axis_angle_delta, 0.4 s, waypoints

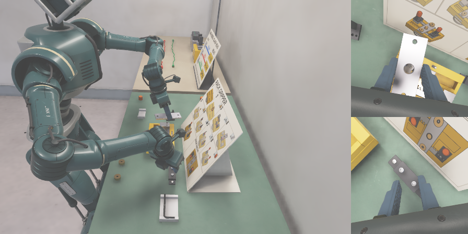R 454 -254 51, 21 37 -90, 86 -51 -1, 30. L 435 -9 134, 31 8 -95, 23 -97 -1, 41. Base. Camera 435 -957 705, 3 85 -53, 100 -1 5

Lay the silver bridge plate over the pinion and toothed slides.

left position: -2.3 -5.5 -2.1; rotation: 0.05 -0.15 -0.99 12.2; gripper: 3.1
